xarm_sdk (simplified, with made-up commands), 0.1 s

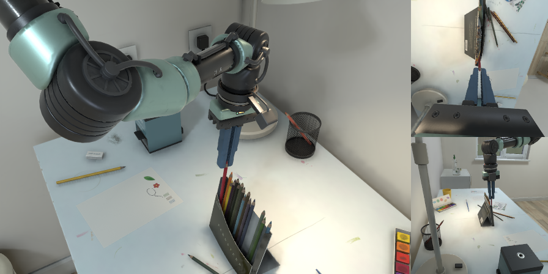R 370 -140 937, -11 2 -99, -98 17 11, 6. Camera 11 -556 1475, 45 60 -66, 80 -60 -1
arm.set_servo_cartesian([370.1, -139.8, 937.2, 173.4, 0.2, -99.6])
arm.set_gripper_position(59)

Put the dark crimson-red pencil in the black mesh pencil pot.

arm.set_servo_cartesian([360.3, -138.0, 962.3, 178.3, -0.1, -99.6])
arm.set_gripper_position(0)
